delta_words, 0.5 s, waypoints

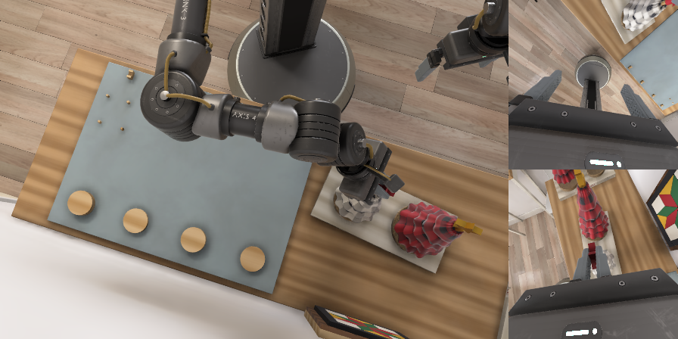R 264 890 100, 58 77 -27, -43 0 -90, 11. L 364 773 311, 0 100 0, -97 0 -23, 110. Base. Camera 1182, 0 99 16, 100 0 0

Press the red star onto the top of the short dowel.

R left 1 down 10 close 11 L left 1 B500500500
